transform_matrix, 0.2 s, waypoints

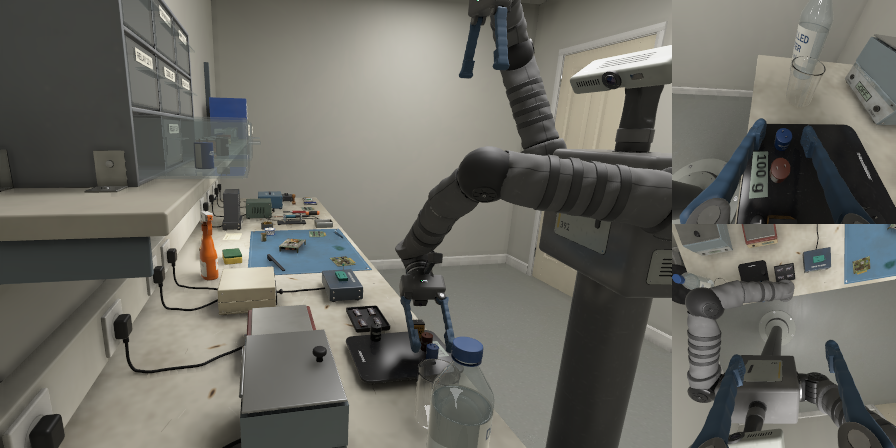R 327 -94 628, 0 0 -100, 18 -98 0, 124. L 450 111 58, 0 84 -54, 100 0 0, 56. Camera 677 821 485, -3 -97 -24, -100 2 2
right matrix: 0.984 0.181 0.000 0.327 0.181 -0.984 0.000 -0.094 0.000 0.000 -1.000 0.628; gripper: 0.124
left matrix: -0.001 1.000 0.000 0.450 0.542 0.001 0.840 0.111 0.840 0.001 -0.542 0.058; gripper: 0.056

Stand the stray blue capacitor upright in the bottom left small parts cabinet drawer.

left matrix: -0.002 1.000 0.000 0.450 0.549 0.001 0.836 0.111 0.836 0.002 -0.549 0.058; gripper: 0.016
